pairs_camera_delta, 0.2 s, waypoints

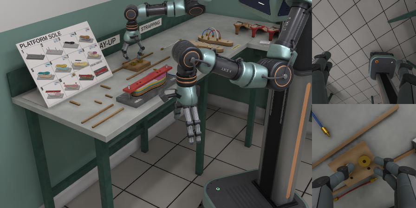R -118 -246 1992, 2 89 46, -91 21 -35, 38, tips 0 -28 145, 12 27 146, -12 27 146. L 90 70 1170, 2 88 47, -31 -44 84, 126, tips 0 75 145, 12 -74 147, -12 -74 147. Base. Camera 1584, -2 -88 -47

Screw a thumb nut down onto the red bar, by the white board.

R: position x=-1 y=+19 z=+9 rotation rx=+0.1 ry=-0.1 rz=+0.1 thumb thumb_x=+0 thumb_y=+0 thumb_z=+0 index index_x=+0 index_y=+1 index_z=+0 middle middle_x=+0 middle_y=+0 middle_z=+0 | L: position x=+0 y=+0 z=+0 | base forward=+0 left=+0 turn_left=+0.0
